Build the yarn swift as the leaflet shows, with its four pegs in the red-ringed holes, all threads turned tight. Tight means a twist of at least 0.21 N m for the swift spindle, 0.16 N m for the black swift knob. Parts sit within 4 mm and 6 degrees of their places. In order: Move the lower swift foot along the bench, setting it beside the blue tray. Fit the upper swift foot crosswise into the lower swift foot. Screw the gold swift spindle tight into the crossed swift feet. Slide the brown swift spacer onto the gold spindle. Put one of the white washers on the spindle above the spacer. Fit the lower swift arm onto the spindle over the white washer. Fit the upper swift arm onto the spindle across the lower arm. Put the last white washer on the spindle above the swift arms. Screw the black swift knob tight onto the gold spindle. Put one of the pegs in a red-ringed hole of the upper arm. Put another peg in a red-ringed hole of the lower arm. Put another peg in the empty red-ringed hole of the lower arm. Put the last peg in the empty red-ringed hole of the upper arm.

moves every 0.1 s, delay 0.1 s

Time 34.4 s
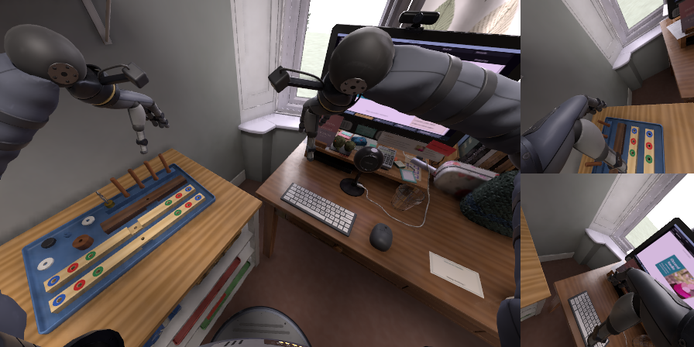C546 R530570340500600500504500600096t515488623i521606624m504606625r487607622l472604602e603542299 L431570347500600500496500400096t515512623i521394624m504394625r487393622l472396602e373564277 E502546

B505500425
B505500428
B505500433
B504500438
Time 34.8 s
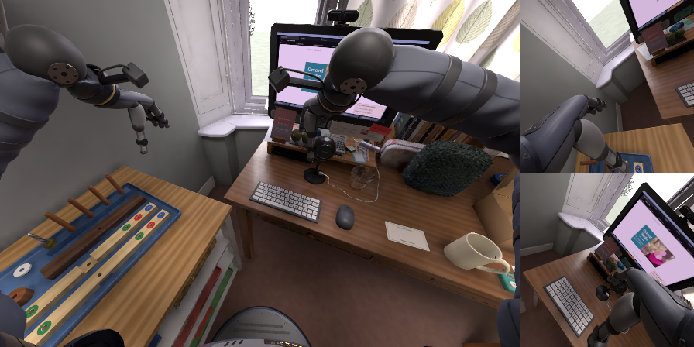C546 R530570340500600500504500600096t515488623i521606624m504606625r487607622l472604602e603542299 L431570347500600500496500400096t515512623i521394624m504394625r487393622l472396602e373564278 E502546

B504500443
B504500448
B503500454
L499500500 B503500461
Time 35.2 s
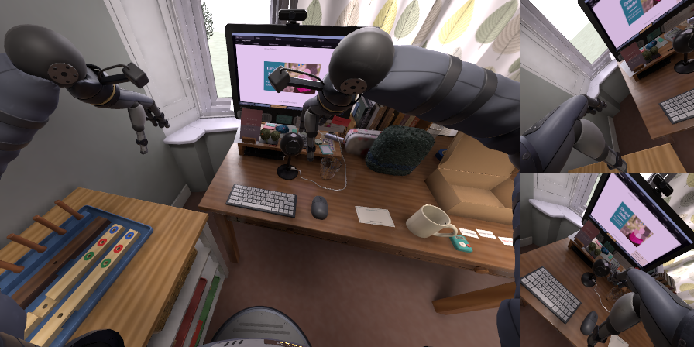C546 R530570340500600500504500600096t515488623i521606624m504606625r487607622l472604602e604542298 L431570347500600500496500400096t515512623i521394624m504394625r487393622l472396602e374564279 E502546

L499500499 B502500467
B502500474
R499500500 L499500499 B501500481
B501500489
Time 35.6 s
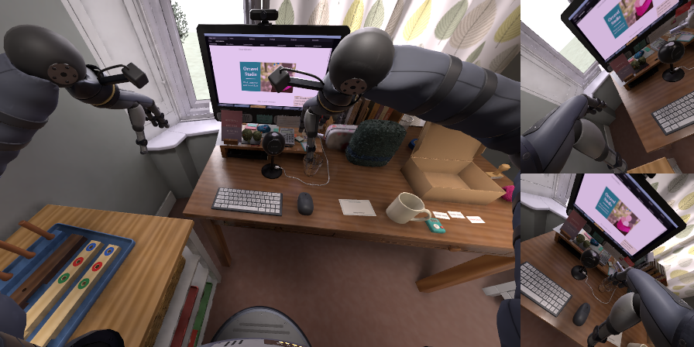C546 R530570340500600500504500600096t515488623i521606624m504606625r487607622l472604602e605542297 L431570347500600500496500400096t515512623i521394624m504394625r487393622l472396602e374564280 E502546

R498500500 L498500499 B499500495
B491500497
B476500495
B461500491
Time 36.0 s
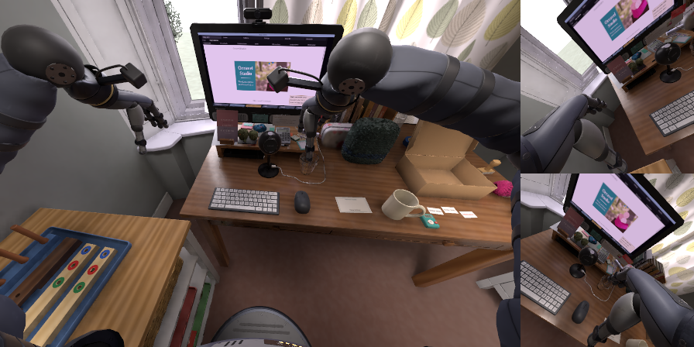C546 R529571340500600499504501600096t515488623i521606624m504606625r487607622l472604602e605542296 L431571346500600499496499400096t515512623i521394624m504394625r487393622l472396602e375564280 E502546

L501496493 B451500488
B449500486
B453500487
B464500490
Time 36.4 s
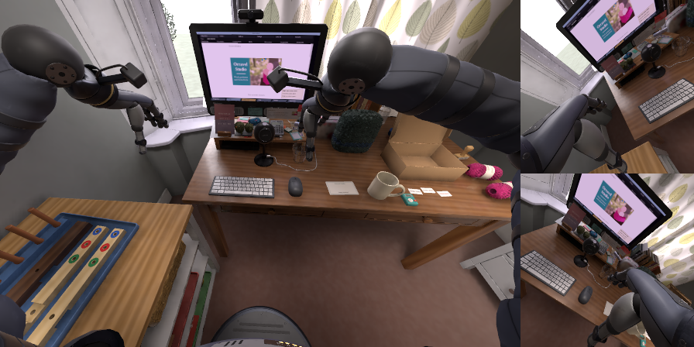C546 R529570341500600500504500600096t515488623i521606624m504606625r487607622l472604602e604542301 L431570347500600500496500400096t515512623i521394624m504394625r487393622l472396602e374564284 E502546

B479500494
B494500501
B501500513
B501500528
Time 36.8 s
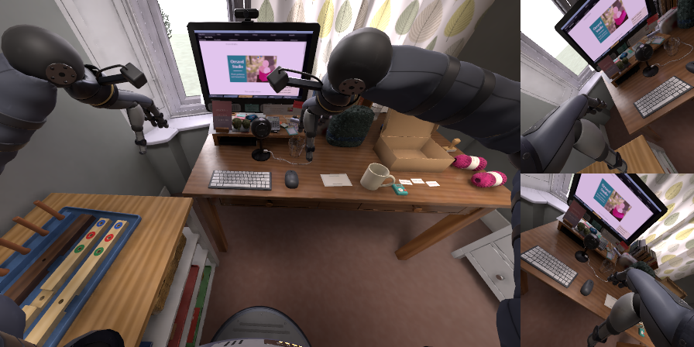C546 R529570340500600500504500600096t515488623i521606624m504606625r487607622l472604602e605542297 L431570347500600500496500400096t515512623i521394624m504394625r487393622l472396602e375564282 E502546

R498500500 B500500542
L497499496 B500500554
R497498498 L497499497 B500500563
B500500569
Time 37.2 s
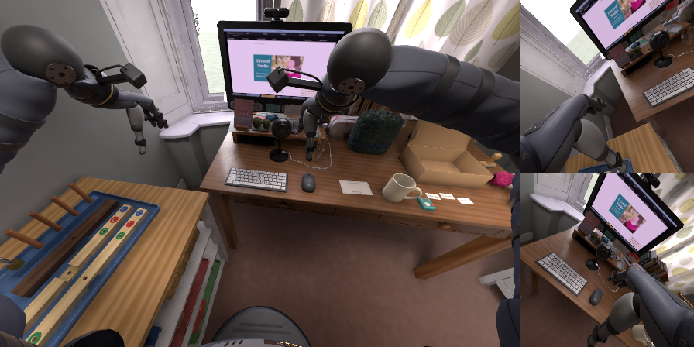C546 R529570340500600500504500600096t515488623i521606624m504606625r487607622l472604602e607542294 L430570347500600500496500400096t515512623i521394624m504394625r487393622l472396602e376564284 E502546

B500500573
L500500500 B500500575
B500500575
B500500571
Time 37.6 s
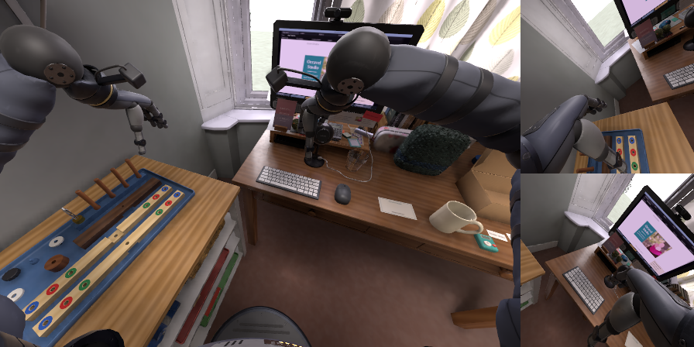C546 R529570340500600500504500600096t515488623i521606624m504606625r487607622l472604602e607542294 L430570346500600500496500400096t515512623i521394624m504394625r487393622l472396602e376564284 E502546

B500500564
B500500555
B500500545
B500500533
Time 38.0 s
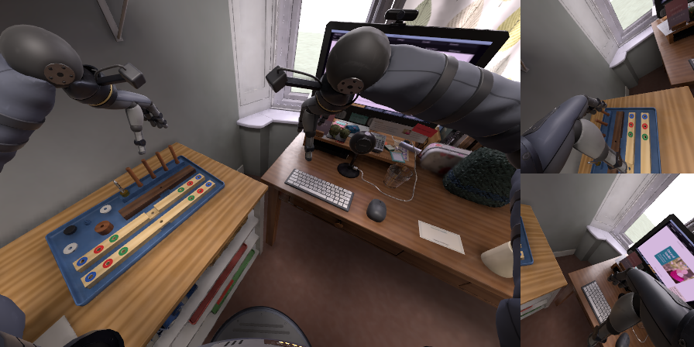C546 R529570340500600500504500600096t515488623i521606624m504606625r487607622l472604602e606542295 L430570346500600500496500400096t515512623i521394624m504394625r487393622l472396602e376564282 E502546

R502500499 L502500500 B500500519
hold
L503500501
R502500500
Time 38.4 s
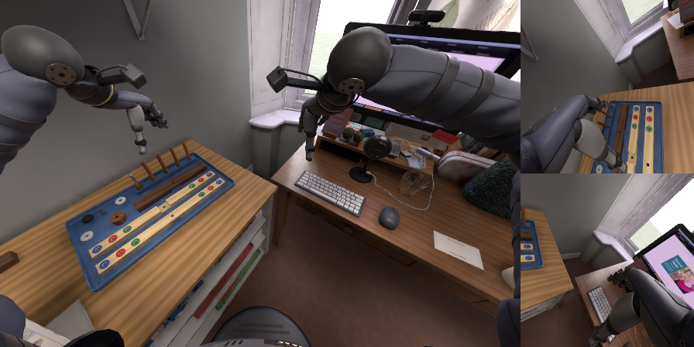C546 R529570340500600500504500600096t515488623i521606624m504606625r487607622l472604602e605542297 L431571347500600500496500400096t515512623i521394624m504394625r487393622l472396602e375564280 E502546

L500499500
hold
hold
hold
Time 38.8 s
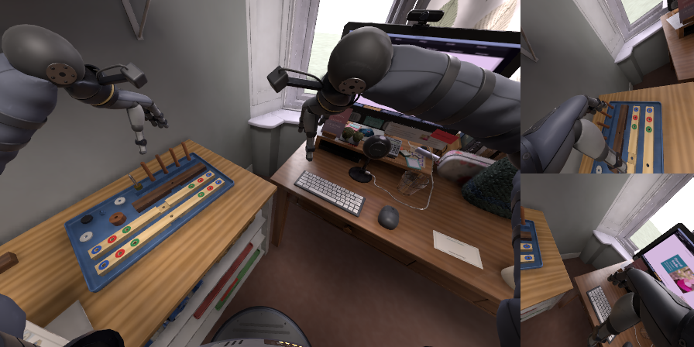C546 R529570340500600500504500600096t515488623i521606624m504606625r487607622l472604602e605542297 L431570347500600500496500400096t515512623i521394624m504394625r487393622l472396602e375564281 E502546

hold
E505500
E526499
E557497
E591496
E615495
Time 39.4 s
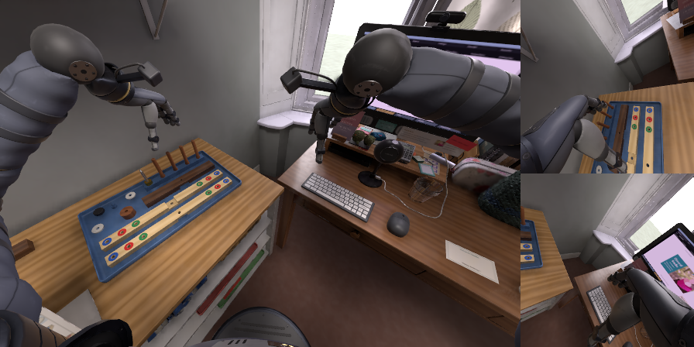C546 R539570337500600500513500599096t515488623i521606624m504606625r487607622l472604602e611542287 L442570353500600500487500401096t515512623i521394624m504394625r487393622l472396602e380564292 E507546

E623495
E613495
E586496
E551497
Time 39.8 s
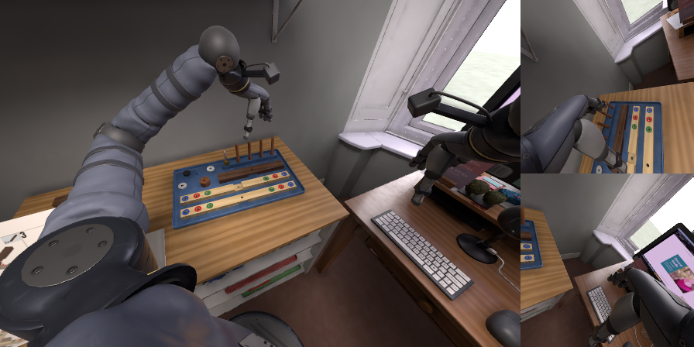C545 R586571306500600500559500581096t515488623i521606624m504606625r487607622l472604602e625542227 L507571366500600500442500419096t515512623i521394624m504394625r487393622l472396602e424565341 E536544

hold
hold
hold
hold
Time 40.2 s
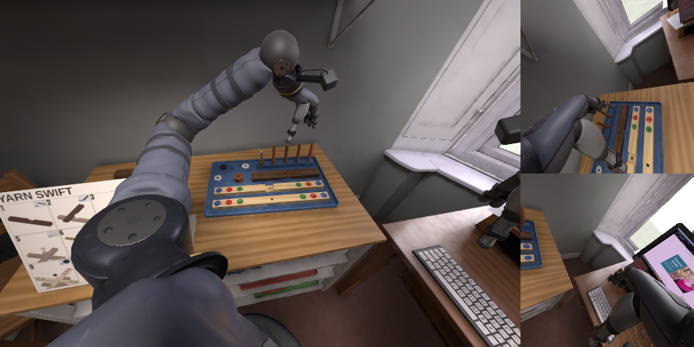C544 R598571289500600500572500570096t515488623i521606624m504606625r487607622l472604602e623543206 L531571362500600500428500430096t515512623i521394624m504394625r487393622l472396602e445565353 E546544

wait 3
Lr500504501
Li501500500m501500500r500524499l501512505
Li502500500m502500500r501558481l504543504
Li502500500r502559455l507563480
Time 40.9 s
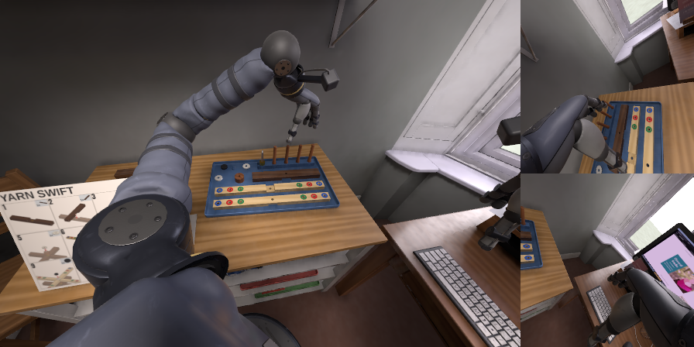C544 R598571289500600500572500569096t515488623i521606624m504606625r487607622l472604602e623543205 L531571362500600500428500430096t515512623i522394624m505394625r487410622l473403606e445565353 E546544

Lr503538450l506550456
Lr501511465l503521459
Lr501501486l500502476
Ll500500494
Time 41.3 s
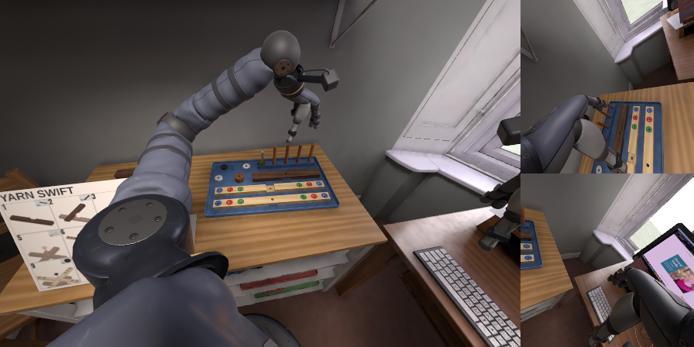C544 R598571289500600500572500569096t515488623i521606624m504606625r487607622l472604602e623543205 L531571362500600500428500430096t515512623i523394624m506394625r490460570l479462566e445565353 E546544

R500498500 L498498500t500495501i501509501m500506500r500499498l500500495
R500491499 L492494502500499500500t500488501i501515501m500512500
R502483496 L482492505500497500500t500488501i500514500m500512500r500500499
R507480488500499500500 L468497509500494500500t500487500i500511500m500512500
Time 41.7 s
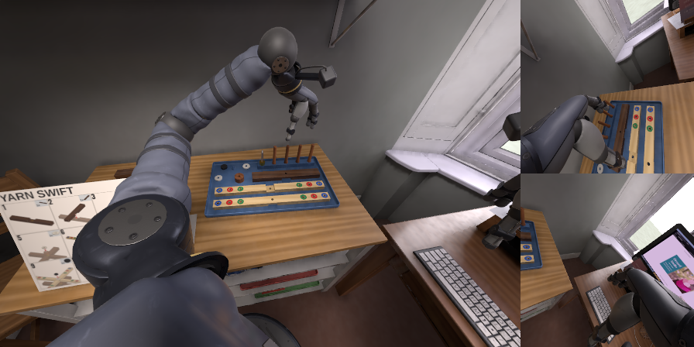C544 R598568289500600500572500569096t515488623i521606624m504606625r487607622l472604602e622542205 L529570363500600500429500430084t515504624i524407626m506402625r490460567l478461560e444565353 E546544

R514483478500498500500 L458504512500492500500t500488500i500511500m500512500
R519490469500497500500 L453510513500491500500t500488500i500506500m500512500
R522497465500497500500 L452513513500491500500t500494500i500505500m500505500
R522501467500498500500 L452515514500491500500t499500500i500501500
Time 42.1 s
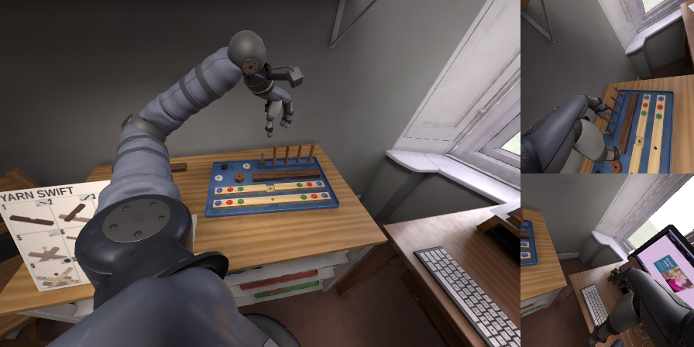C544 R605563279500600500570500572096t515488623i521606624m504606625r487607622l472604602e624541195 L511572368500600500438500422057t515490624i524418625m506417625r490460566l478461559e428563346 E546544

R519503473500498500500 L452517514500492500500t500494500i500505500m500503500r500500499
R513503481 L451518514500492500500t500501500i500501500m501500500r499500500
R508502487 L451518514500491500500t501493500i500504500m500504500r500500499
L452517515500491500500t500501500i500498500m500501500r500500501e469481460
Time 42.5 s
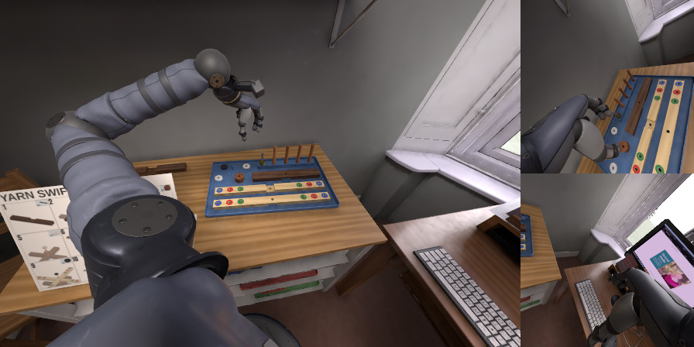C544 R612564268500600500568500573096t515488623i521606624m504606625r487607622l472604602e624546181 L490579374500600500448500415053t515487624i524421625m506418625r490460566l478461559e406555330 E546544

L452518515500491500500r501500500
L452519515500491500500r500500501
L452519514500491501500
L453518514500492501500
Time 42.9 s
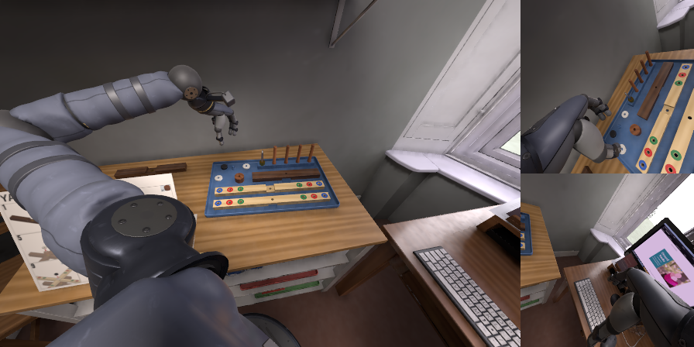C544 R613564267500600500568500573096t515488623i521606624m504606625r487607622l472604602e624546179 L469587381500600500460500408053t515487624i524419625m506420625r490460566l478461559e394547313 E546544

L453518514500492500500
L453519514500491500500r500500499e491498479
R500500500500499500500 L453520514501491500500
L453520514501492500500
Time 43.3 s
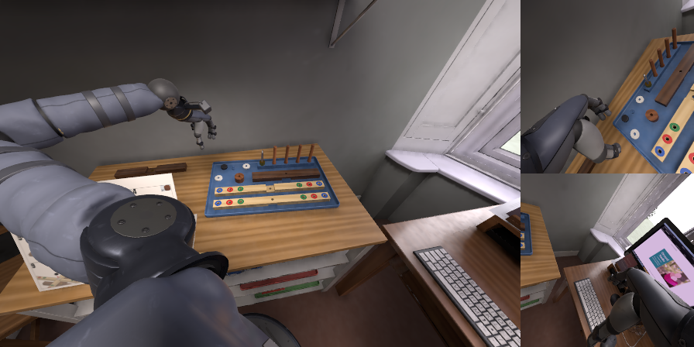C544 R613564267500600500568500573096t515488623i521606624m504606625r487607622l472604602e623546179 L449596387501600500472500404053t515487624i524419625m506420625r490460566l478461559e390544303 E546544

L452519514500492501500
L453519514500491501500
L454520514500491500500
L453520514500491500500
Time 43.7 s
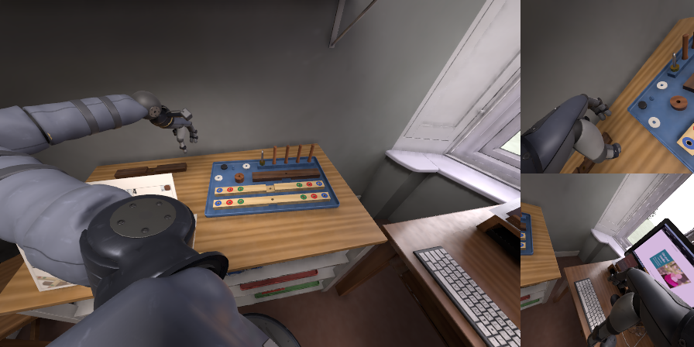C544 R613564267500600500567500574096t515488623i521606624m504606625r487607622l472604602e623546179 L428604393500600500484500401053t515487624i524419625m506420625r490460566l478461559e388543298 E546544

L452520514500491500500
L453521514500492501500e499509502
L454521514501492501500
L454522514501492500500
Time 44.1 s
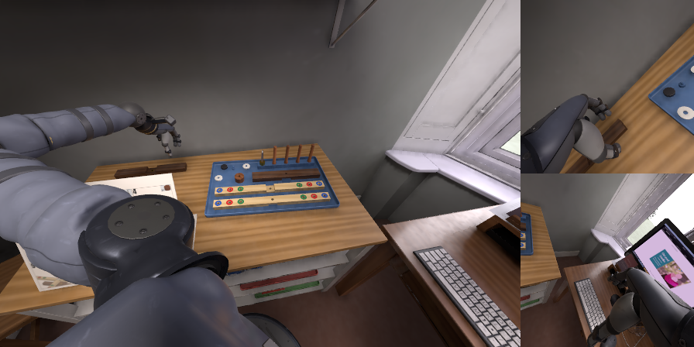C544 R613564267500600500567500574096t515488623i521606624m504606625r487607622l472604602e624546179 L408613399500600500497500400053t515487624i524419625m506420625r490460566l478461559e388545299 E546544

L454522513500491500500
L455523513500491501500
L457524513500492501500
L462525512500493501500
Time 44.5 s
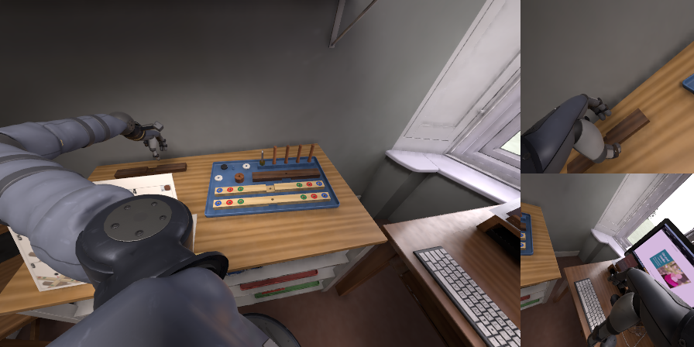C544 R613564267500600500567500574096t515488623i521606624m504606625r487607622l472604602e624546179 L388623405500600500510500400053t515487624i524419625m506420625r490460566l478461559e389550304 E546544

L469525509501494501500
L480521506501496500500
L490515503
L496508501
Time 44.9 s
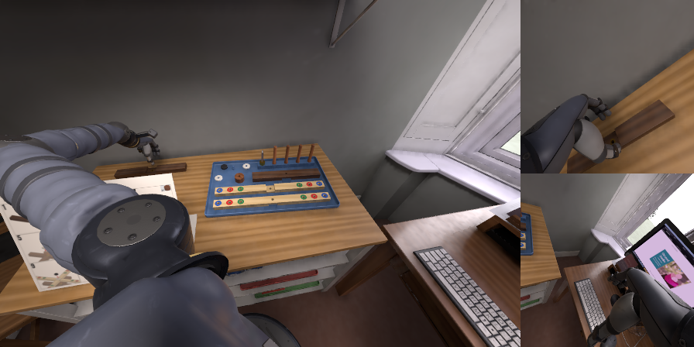C544 R613564267500600500567500574096t515488623i521606624m504606625r487607622l472604602e624546179 L377633408501600500517500401053t515487624i524419625m506420625r490460566l478461559e391556310 E546544

hold
hold
hold
hold
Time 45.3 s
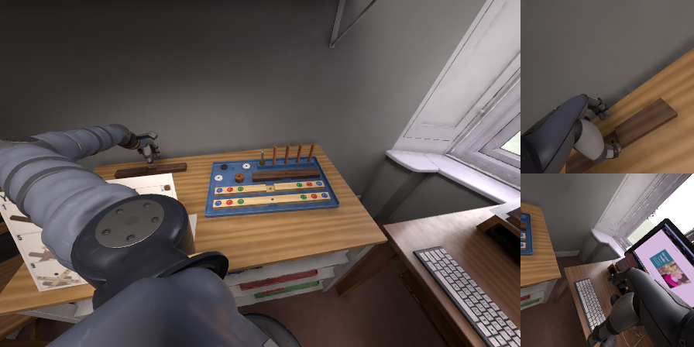C544 R613564267500600500567500574096t515488623i521606624m504606625r487607622l472604602e624546179 L376634408500600500517500401053t515487624i524419625m506420625r490460566l478461559e392558311 E546544

hold
Le502493502
Le504488507
Le505486506
hold
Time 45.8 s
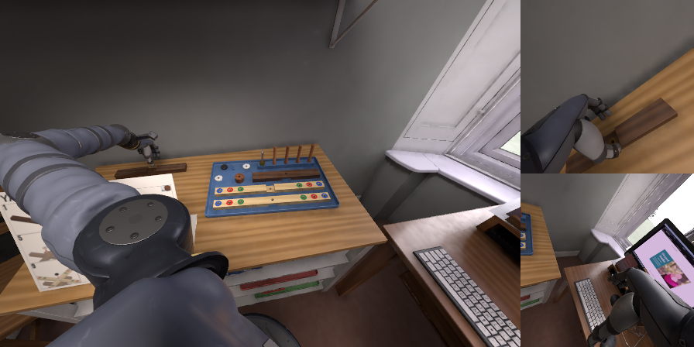C544 R613564267500600500567500574096t515488623i521606624m504606625r487607622l472604602e624546179 L376634408500600500517500401053t515487624i524419625m506420625r490460566l478461559e393555312 E546544

Le504491507
Le506488507
hold
hold
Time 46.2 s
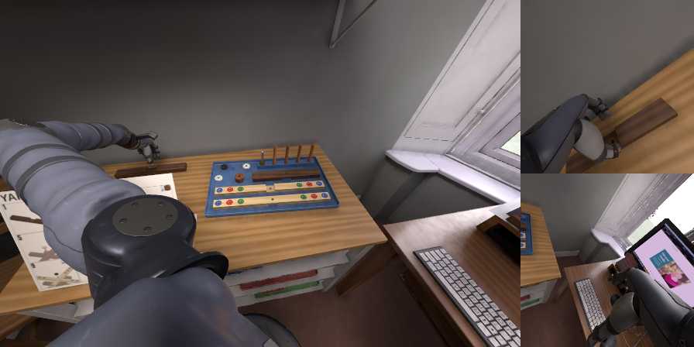C544 R613564267500600500567500574096t515488623i521606624m504606625r487607622l472604602e624546179 L376634408500600500517500401053t515487624i524419625m506420625r490460566l478461559e395551315 E546544

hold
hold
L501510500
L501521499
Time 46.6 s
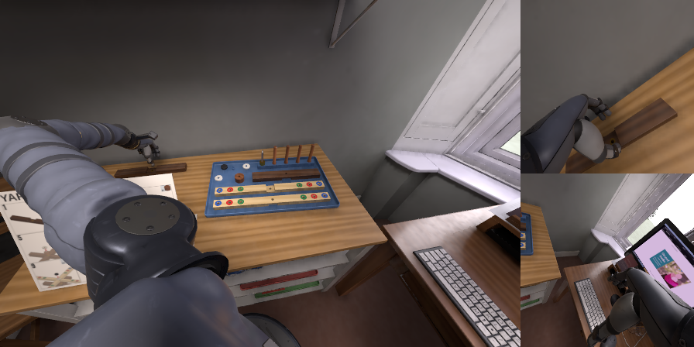C544 R613564267500600500567500574096t515488623i521606624m504606625r487607622l472604602e624546179 L376635408500600500517500401053t515487624i524419625m506420625r490460566l478461559e395550315 E546544

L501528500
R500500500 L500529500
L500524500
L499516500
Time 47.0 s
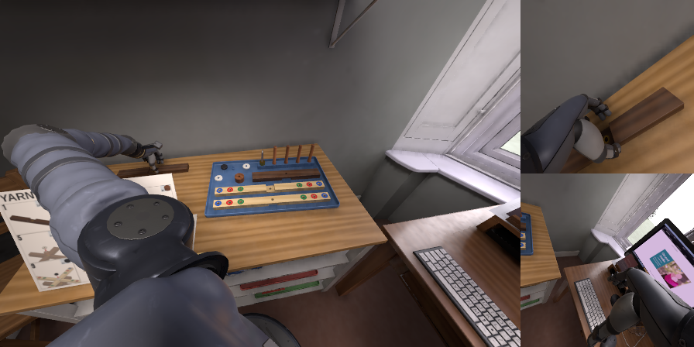C544 R613564267500600500567500574096t515488623i521606624m504606625r487607622l472604602e624546179 L377647408500600500517500401053t515488624i524419625m506420625r490460566l478461559e396556318 E546544

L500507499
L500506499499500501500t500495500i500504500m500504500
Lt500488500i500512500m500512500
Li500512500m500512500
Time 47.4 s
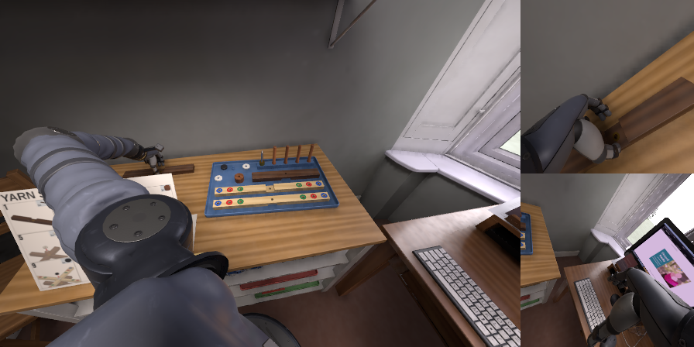C544 R612564267500600500567500574096t515488623i521606624m504606625r487607622l472604602e623546180 L376648409500600499517499402051t515487624i524421625m506422625r490460566l478461559e397558321 E546544

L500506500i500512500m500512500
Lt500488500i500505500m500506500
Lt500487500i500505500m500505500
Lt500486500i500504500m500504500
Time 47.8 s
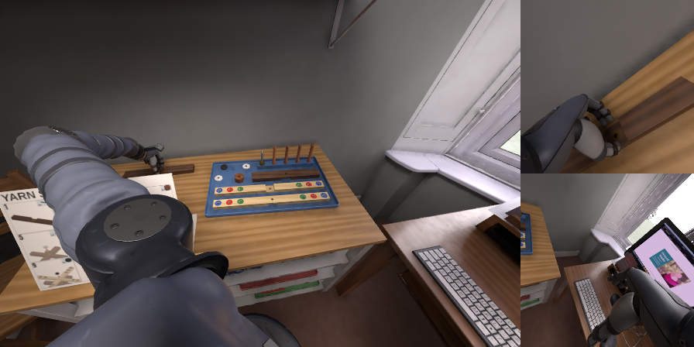C544 R612564268500600500567500574096t515488623i521606624m504606625r487607622l472604602e623546180 L376648409500600499518499402035t515485625i524434625m506435626r490460566l478461559e397558321 E546544

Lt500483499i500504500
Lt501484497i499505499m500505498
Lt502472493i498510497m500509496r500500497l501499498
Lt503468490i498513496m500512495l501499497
